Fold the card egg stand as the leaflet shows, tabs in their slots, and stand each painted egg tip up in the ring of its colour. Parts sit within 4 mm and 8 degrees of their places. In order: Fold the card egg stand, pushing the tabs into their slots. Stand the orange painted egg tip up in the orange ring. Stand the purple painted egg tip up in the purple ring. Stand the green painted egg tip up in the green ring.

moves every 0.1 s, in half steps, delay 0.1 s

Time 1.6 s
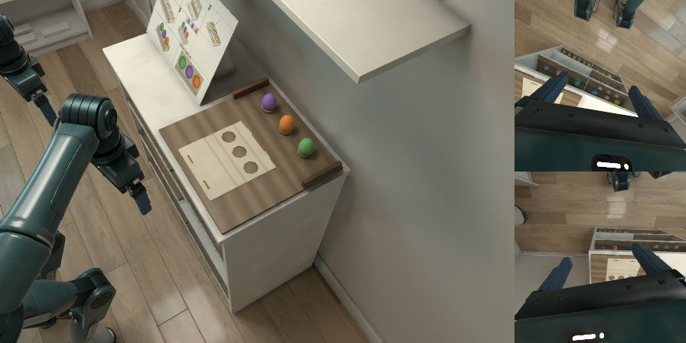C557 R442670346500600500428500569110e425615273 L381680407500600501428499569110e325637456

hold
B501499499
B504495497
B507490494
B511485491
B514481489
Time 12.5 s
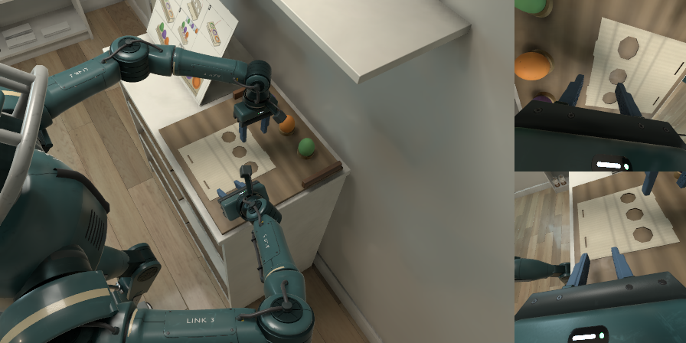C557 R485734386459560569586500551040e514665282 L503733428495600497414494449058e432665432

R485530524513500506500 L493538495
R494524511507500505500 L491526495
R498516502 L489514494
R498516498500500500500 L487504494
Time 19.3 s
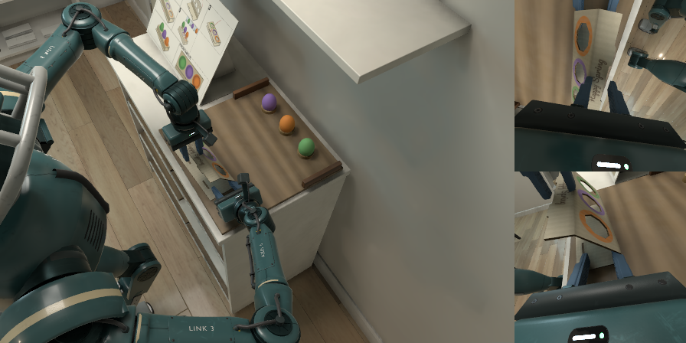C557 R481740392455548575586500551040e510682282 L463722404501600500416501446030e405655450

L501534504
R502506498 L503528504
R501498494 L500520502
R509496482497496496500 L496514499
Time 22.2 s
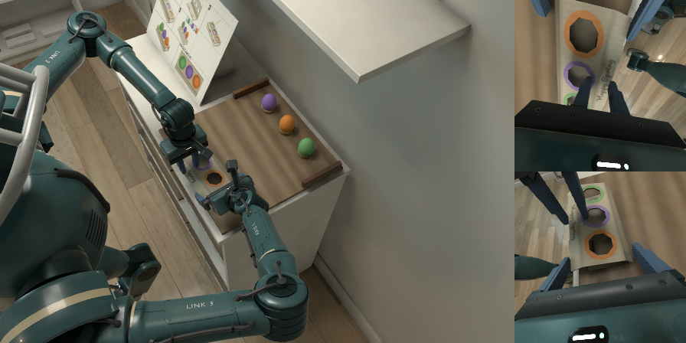C557 R478737390457564563583500556110e513663291 L460734402500600500417500444030e404661450

R507504505
R507504505500500500488
R507506505
R505510505498500500490
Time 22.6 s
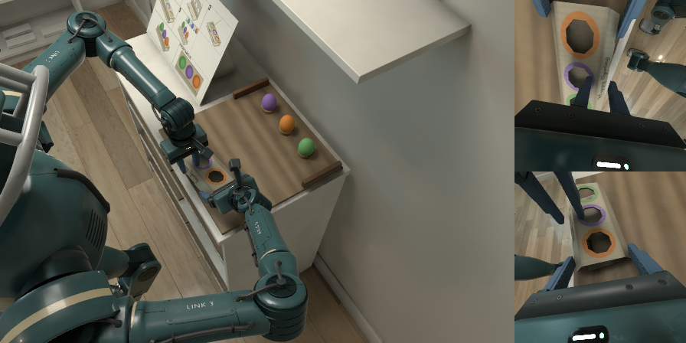C557 R480738391457564564582499557096e513665291 L460733402501600500417501443030e404661450

R509512507
R505514503496500503490 L500504502
R504514501 L502504502
R500512498 L503506504
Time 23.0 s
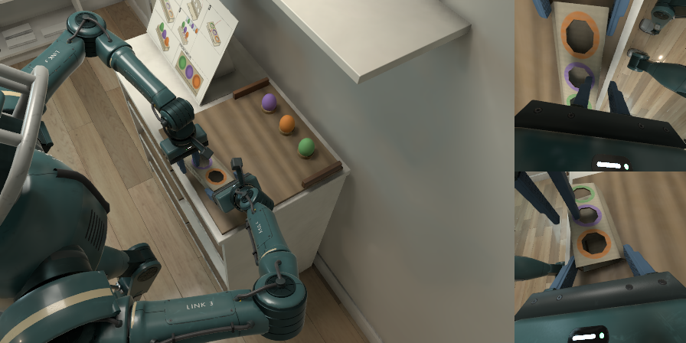C557 R481738392458564564582498557080e513666292 L460733402501600500417501444030e404661450

hold
R500512498497500505497
hold
hold
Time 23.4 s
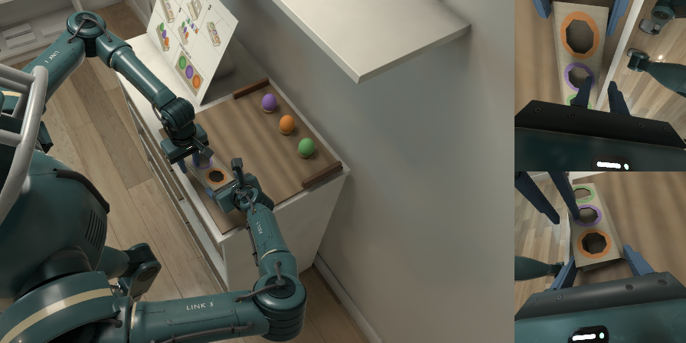C557 R482738392458564565582497557080e513666292 L460733402501600500417501444030e404661450

R500508498495500505495 L500504502
R500504498495500505490 L500502500
R500502498 L498498498
R500504498495500505490 L493494495
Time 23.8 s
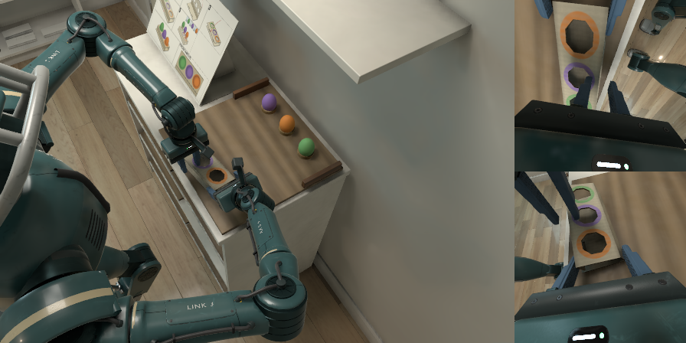C557 R482738392458564565582497556075e513666291 L460733403501600500418501443030e404661450

L493494497
L498498500
hold
L502500502
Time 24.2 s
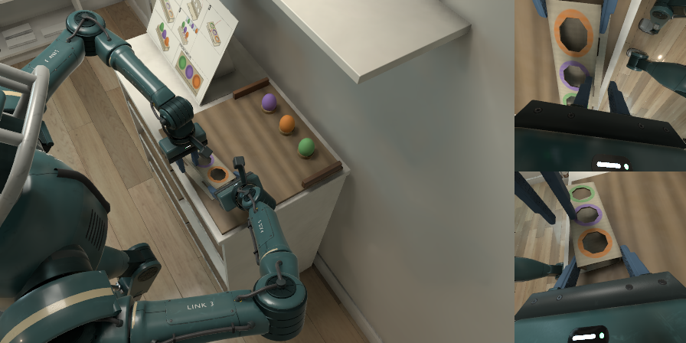C557 R482738393457564564583498556071e513666292 L459732402500600500417500443030e404660450

hold
hold
hold
L501498494500488500500
R497508496496498501510 L499498490500478500500
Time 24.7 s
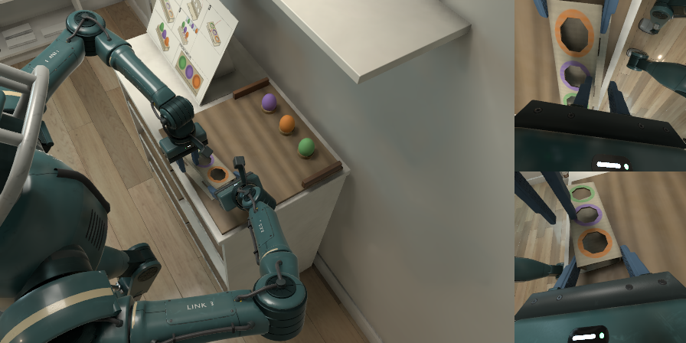C557 R482737393457564564583499556071e513666292 L460732402500600500417500444030e404660450

R497508496496498501505 L499502492500484500500
R498506500498500500500 L499506496
R496506501 L500510498
R496508501 L500514498
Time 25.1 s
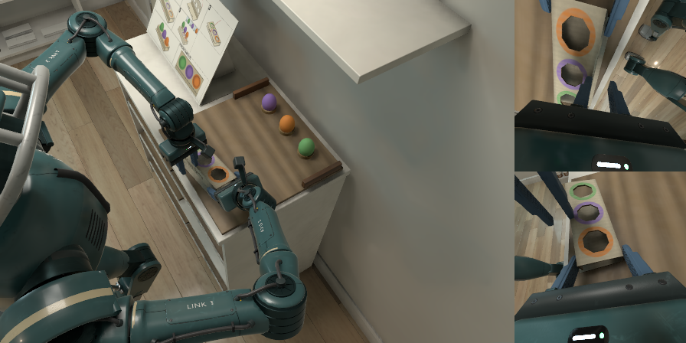C557 R482738392457564563582499557077e512666292 L459732401500600501424501435030e405661450

R496508501 L500516498
R496506501 L500514500
R496504501498494502500 L500514500
R494504501498488502500 L500512500
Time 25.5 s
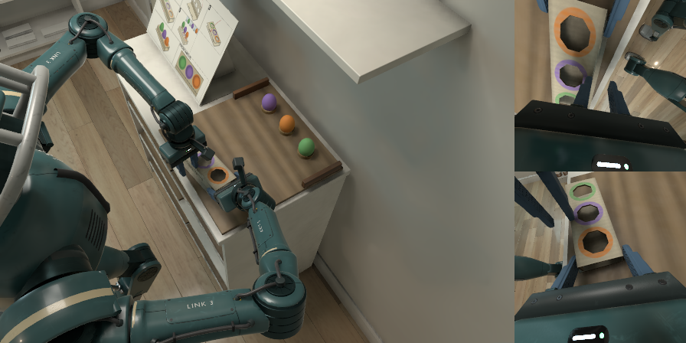C557 R482739393458565563582499557078e512667292 L459734401500600501424501435030e405662450

R494502501498486502500 L500510500
R494502501498486502500
R494502501500490502500
hold
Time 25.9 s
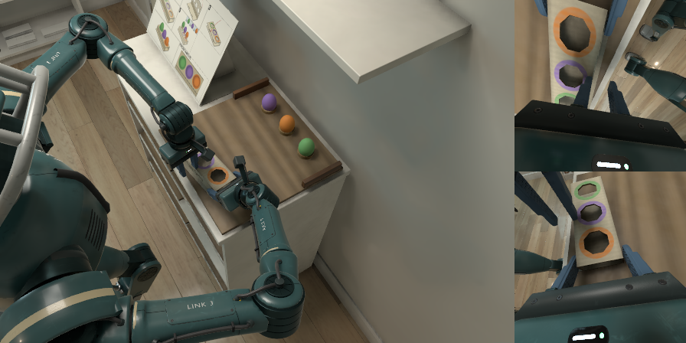C557 R482739393452565559577499563077e512669293 L459735401501600501424501435030e405662450

hold
R496502501498498502490
hold
hold
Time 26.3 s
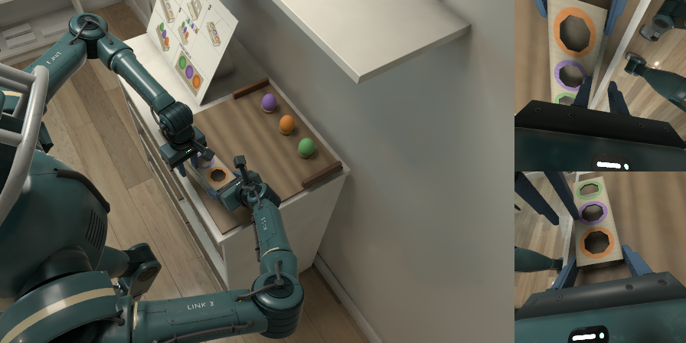C557 R482739393451564559576500564076e512670293 L459735401501600501424501435030e405662450

L498508498
hold
R496500499498498502493
R496500499498498502504
L497508496
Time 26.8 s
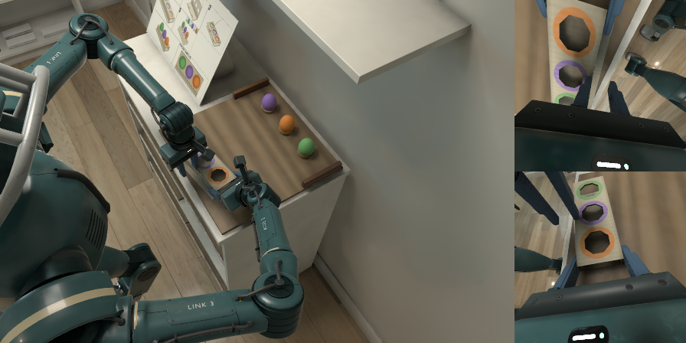C557 R482739393451564559576498564072e512670293 L459735401501600501424501435030e405662450

R496500499498498502508 L497510496
L498512498
R496500499496498503510
R496500501496498503506
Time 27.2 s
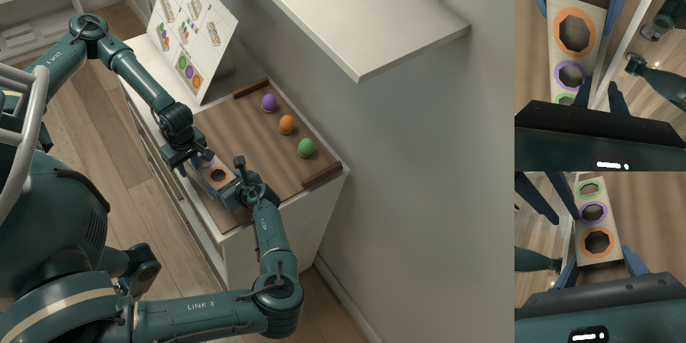C557 R482740393451564559576498565072e512670293 L459735401501600501424501435030e405662450

L498508498
L498500498
L498494498
hold
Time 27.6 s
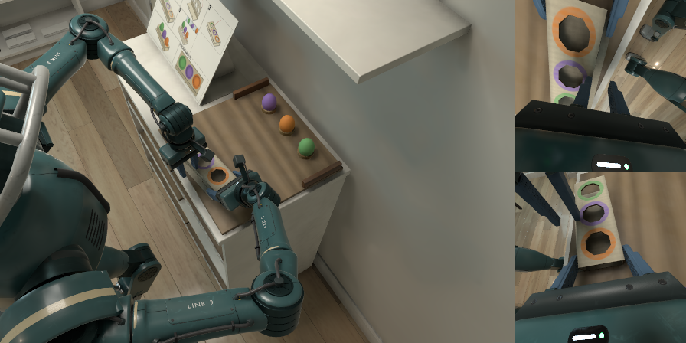C557 R481740393450565558576500565078e512670294 L459735400501600501424501435030e405662450

L500496500
hold
hold
R500500500500500500510 L495474497500500500532
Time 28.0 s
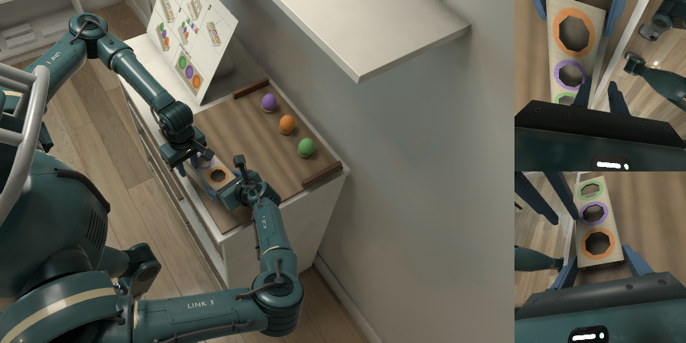C557 R481739393450565558576500565078e512670294 L459734400500600500424500435030e405662450

R500496498 L493450495500502500500
R501480494e504478497 L509444505504514499500
R504464487 L527454518508526499500
R508454473502500502500 L547474531514540498500
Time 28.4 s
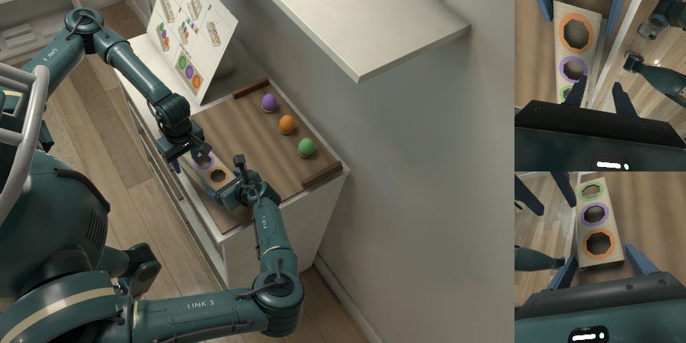C557 R481738392450565558576500565088e512668293 L459726400501600501421501438052e405658450

R507454454505500503500 L558494538516548498500
R511458436507500505500 L565502543518552495500e528490488
R511466424507500505500 L567502544518552495500e530490485
R510472422507500507500 L570502546519554495500e528492486
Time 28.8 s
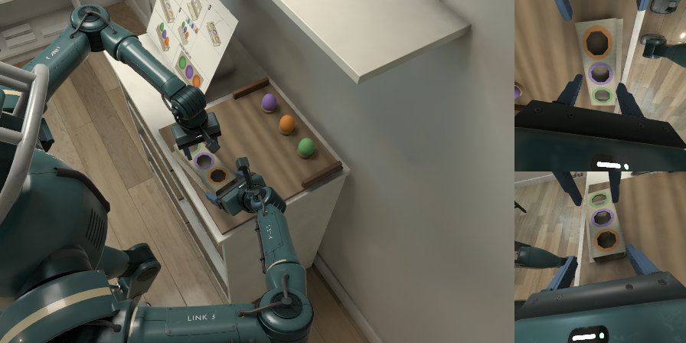C557 R483728383449562560576500565088e514662282 L471723408505599511405508469062e410655448

R509474428507498507500 L569504544519554495500e526494486
R508480444505498505500 L569502544518552495500
R505486463503500504500 L569502544518552495500
R501496482 L569502544518552495500
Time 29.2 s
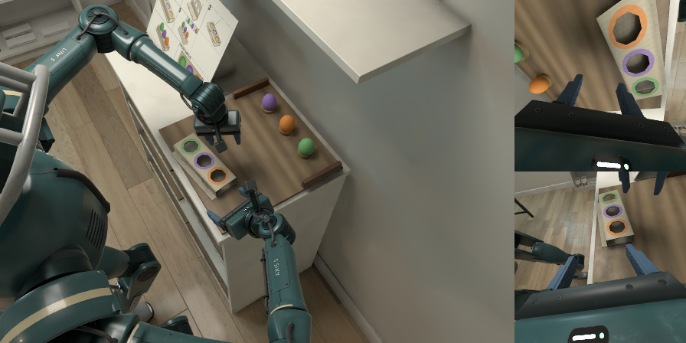C557 R485722368447557563576499565088e513662264 L486723418514597521401512509062e416653445

L569504542518554495500
L569504544517554493500
L569502542517552493500
L569500542518552495500
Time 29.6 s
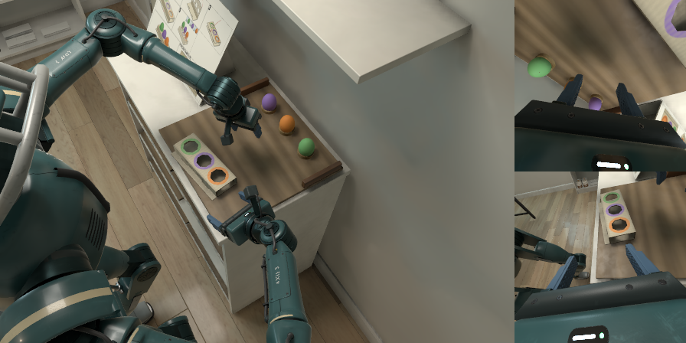C557 R486722365446556563576500565088e512662261 L501724428526593525413511549062e420654442

L571502540518552495500
L569504540517552493500
L564502537517550493500
L547500527514538496500
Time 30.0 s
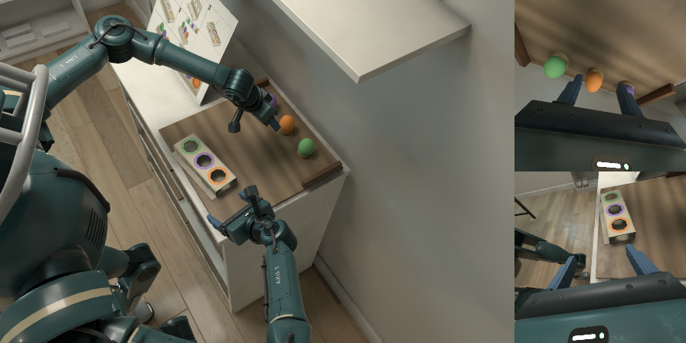C557 R486722366446556563576500565088e512662261 L516724437539589524439505579062e424657439

L531502516508524497500
L517504508
L509506503
L502506500500500500500
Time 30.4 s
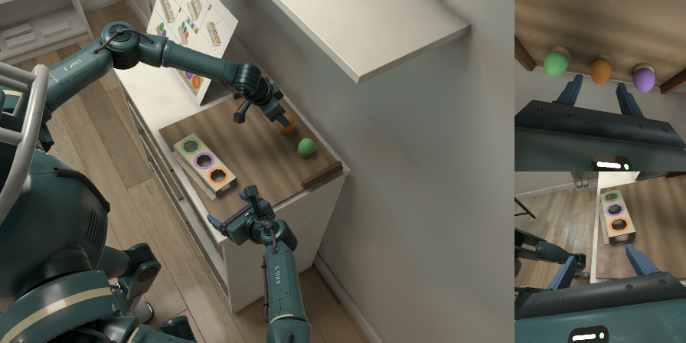C557 R486722366446556563576500565088e512662261 L524725441545587522456500590062e427659437

L500504500
hold
hold
L507516503
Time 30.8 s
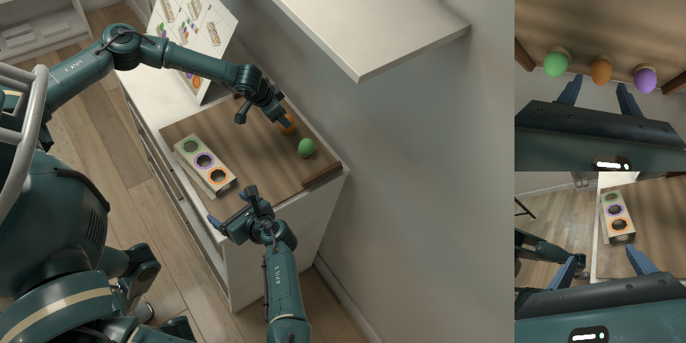C557 R486722366446556563576500565088e512662261 L524726441545587522456500590062e427659437

L513532506
L515542508
L518538509
L518534509
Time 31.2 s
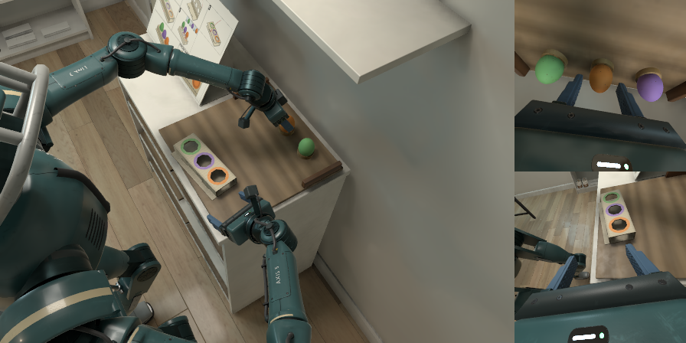C557 R486722366446556563576500565088e512662261 L527732443545587522456500590062e430663434

L515528506500500500497
L509518503
L505510503500500500497
hold
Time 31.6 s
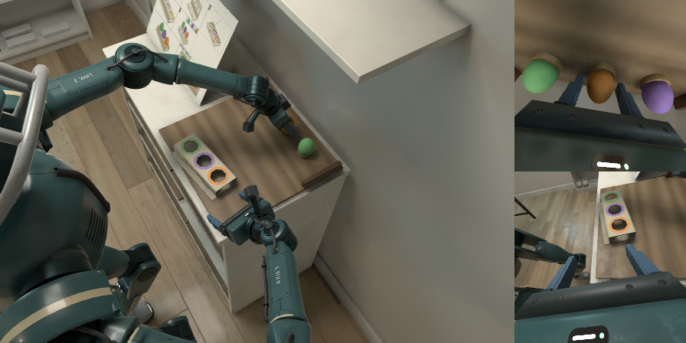C557 R486722366446556563576500565088e512662261 L530738444545587522456500590057e433667430

L502500500500500498497
hold
L500500500500500500497
hold
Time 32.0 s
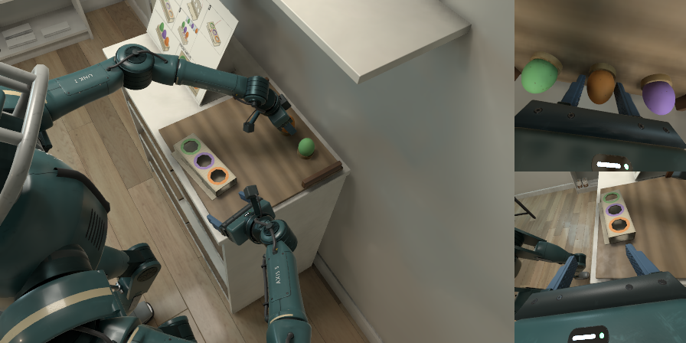C557 R486722366446556563576500565088e512662261 L530738444545587522456500590051e433668430

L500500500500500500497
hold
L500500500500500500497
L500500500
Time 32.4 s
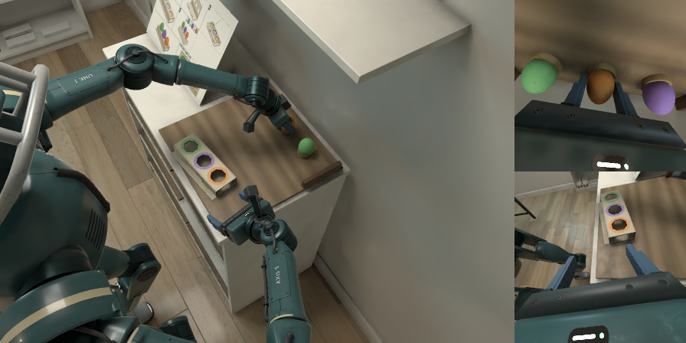C557 R486722366446556563576500565088e512662261 L530738444545587522456500590046e433668430

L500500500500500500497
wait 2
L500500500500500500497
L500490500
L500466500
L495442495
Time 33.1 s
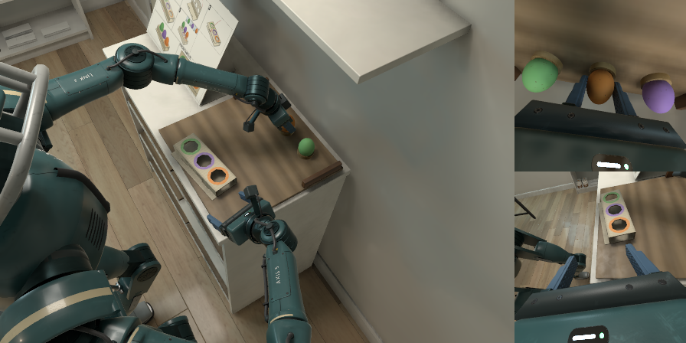C557 R486722366446556563576500565088e512662261 L530736444545587522456500590045e433668430

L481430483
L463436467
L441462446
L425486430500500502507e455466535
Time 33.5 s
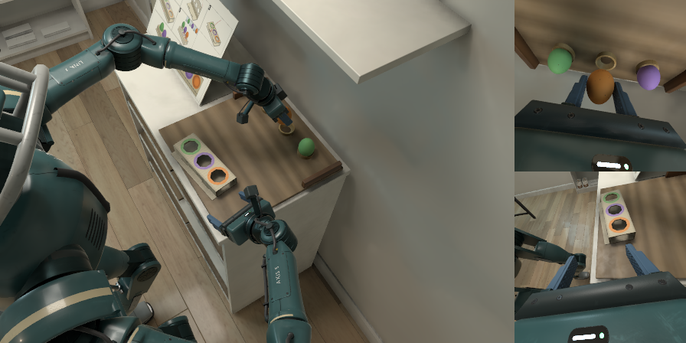C557 R486722366446556563576500565088e512662261 L524723439546586522456500590045e428659436

L420498425500500502507e460472528
L420500423
L420502425
L418502425500500502500
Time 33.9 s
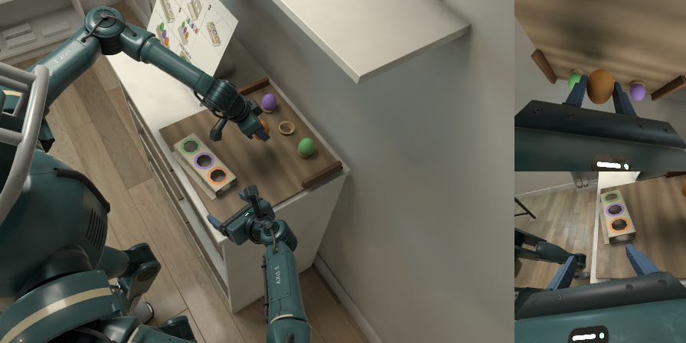C557 R486722366446556563576500565088e512662261 L507722422545586522456500590045e419653443

L418502425
L420502423
L420502425
L429508434
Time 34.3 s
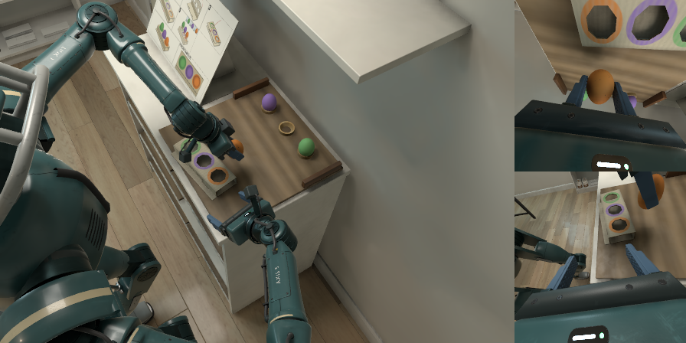C557 R486722366446556563576500565088e512662261 L490721406545586522456500590045e415652445

L450520453
L472526472
L488522490
L497514496
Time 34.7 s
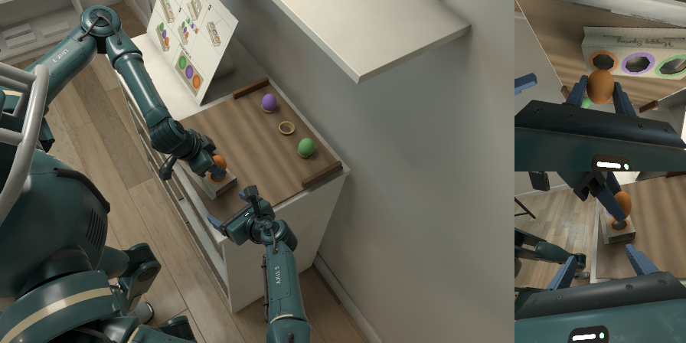C557 R486722366446556563576500565088e512662261 L480725397545587522456500590045e416654445

L500508500
L500504500
hold
hold
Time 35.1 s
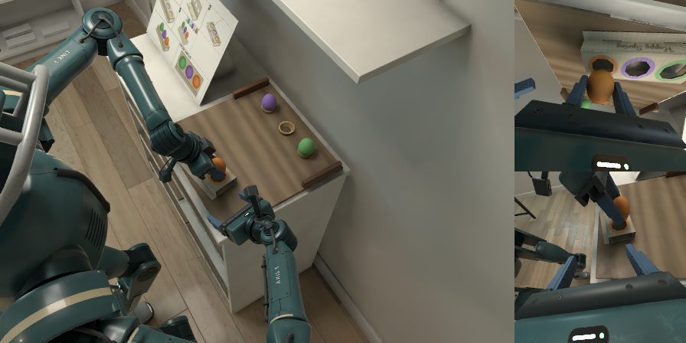C557 R486722366446556563576500565088e512662261 L480727397545587522456500590045e416655445

L500514500e504502497
L500528500
L502530500
L500524498
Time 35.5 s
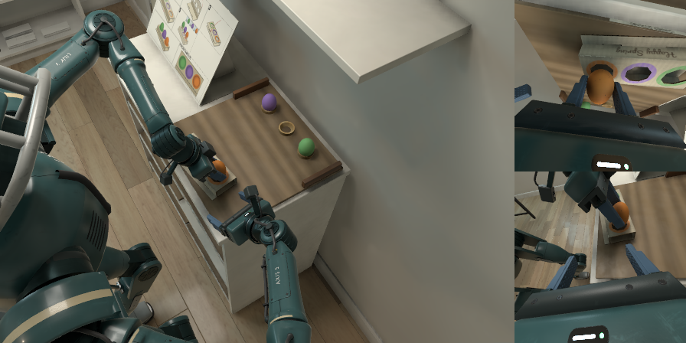C557 R486722366446556563576500565088e512663261 L480730397545587522456500590045e416656444

L500518500
L500510500
L500504500
L500504500500500500510
